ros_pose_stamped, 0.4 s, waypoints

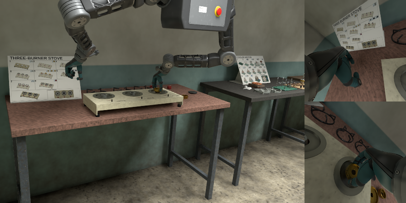R 399 -144 96, -2 -7 -100, 99 -15 -1, 52, tips 15 13 124, 24 79 126, 6 80 125, -11 43 55. L 485 398 177, 0 -1 -100, -92 -39 0, 18, tips 17 -24 106, 17 -71 107, 6 -43 74, -10 -40 66. Base. Camera -907 965 490, 74 -61 -27, -62 -78 6
right_pose: {position: {x: 0.3986, y: -0.1440, z: 0.0961}, orientation: {x: 0.758, y: 0.651, z: -0.032, w: 0.020}}
right_gripper: {position: 0.0516}
right_thumb: {thumb_x: 0.0147, thumb_y: 0.0128, thumb_z: 0.1244}
right_index: {index_x: 0.0244, index_y: 0.0786, index_z: 0.1255}
right_middle: {middle_x: 0.0058, middle_y: 0.0801, middle_z: 0.1254}
right_ring: {ring_x: -0.0108, ring_y: 0.0432, ring_z: 0.0552}
left_pose: {position: {x: 0.4849, y: 0.3976, z: 0.1769}, orientation: {x: 0.832, y: -0.554, z: 0.004, w: 0.002}}
left_gripper: {position: 0.0184}
left_thumb: {thumb_x: 0.0167, thumb_y: -0.0236, thumb_z: 0.1063}
left_index: {index_x: 0.0172, index_y: -0.0707, index_z: 0.1071}
left_middle: {middle_x: 0.0060, middle_y: -0.0434, middle_z: 0.0742}
left_ring: {ring_x: -0.0098, ring_y: -0.0402, ring_z: 0.0658}
base: {forward: 0.0000, left: 0.0000, turn_left: 0.000}

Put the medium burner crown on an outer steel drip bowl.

right_pose: {position: {x: 0.3984, y: -0.1440, z: 0.0957}, orientation: {x: 0.759, y: 0.650, z: -0.032, w: 0.022}}
right_gripper: {position: 0.0606}
right_thumb: {thumb_x: 0.0148, thumb_y: 0.0071, thumb_z: 0.1244}
right_index: {index_x: 0.0251, index_y: 0.0843, index_z: 0.1253}
right_middle: {middle_x: 0.0059, middle_y: 0.0857, middle_z: 0.1254}
right_ring: {ring_x: -0.0108, ring_y: 0.0433, ring_z: 0.0551}
left_pose: {position: {x: 0.4845, y: 0.3971, z: 0.1766}, orientation: {x: 0.832, y: -0.554, z: 0.004, w: 0.002}}
left_gripper: {position: 0.0186}
left_thumb: {thumb_x: 0.0167, thumb_y: -0.0235, thumb_z: 0.1063}
left_index: {index_x: 0.0172, index_y: -0.0708, index_z: 0.1072}
left_middle: {middle_x: 0.0062, middle_y: -0.0432, middle_z: 0.0735}
left_ring: {ring_x: -0.0098, ring_y: -0.0402, ring_z: 0.0659}
base: {forward: 0.0001, left: 0.0000, turn_left: 0.000}
